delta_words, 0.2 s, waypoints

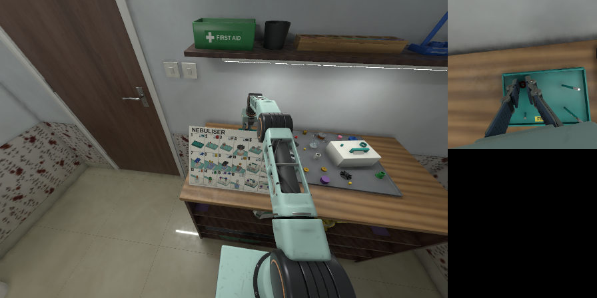R 153 636 799, -1 94 34, 100 0 4, 17. Base. Camera 682, 0 72 69, 100 0 0

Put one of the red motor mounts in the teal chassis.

R down 1 tipaway 0 open 11 B500500500
